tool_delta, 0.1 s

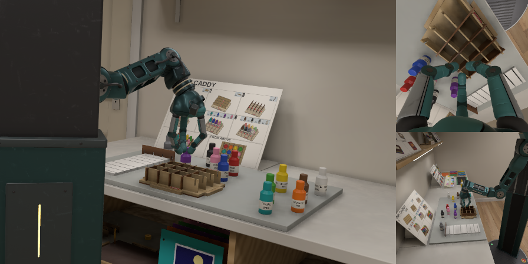R -15 294 1397, 0 100 -2, -95 0 32, 17, tips 0 -16 152, 15 9 153, -15 8 152. Base. Camera 405, 1 17 98, 100 -7 0

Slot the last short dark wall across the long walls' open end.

R473522499500499482501i500500499m500500500 B500500500
